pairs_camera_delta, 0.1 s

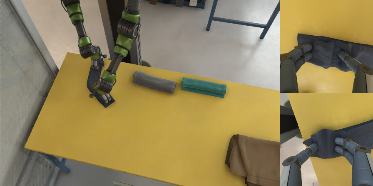R -286 -205 1833, 3 47 88, -29 85 -45, 42, tips 0 -30 146, 12 29 146, -12 29 147. L -239 21 1711, 4 47 88, -71 -61 35, 65, tips 0 39 145, 12 -44 146, -12 -43 146. Base. Camera 2328, -3 -47 -88

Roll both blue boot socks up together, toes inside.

R: position x=+0 y=+0 z=+0 rotation rx=+0.1 ry=+0.0 rz=+0.0 grip=-1 thumb thumb_x=+0 thumb_y=+0 thumb_z=+0 index index_x=+0 index_y=-1 index_z=+0 middle middle_x=+0 middle_y=+0 middle_z=+0 | L: position x=+4 y=+4 z=+0 grip=-15 thumb thumb_x=+0 thumb_y=-10 thumb_z=-1 index index_x=+0 index_y=+8 index_z=+0 middle middle_x=+0 middle_y=+7 middle_z=+0 | base forward=+0 left=+0 turn_left=+0.0
